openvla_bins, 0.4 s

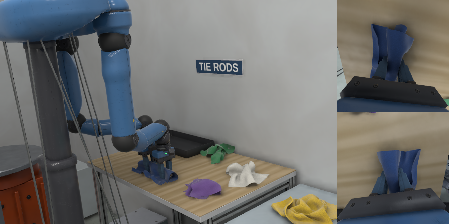R -12 288 1799, 10 97 22, -80 21 -56, 31. L -86 269 1896, 11 97 23, 80 -22 56, 30. Base. Camera 1544, -9 -97 -22

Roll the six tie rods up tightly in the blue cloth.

128 128 128 128 128 128 70 118 128 139 135 129 117 123 128 128 128
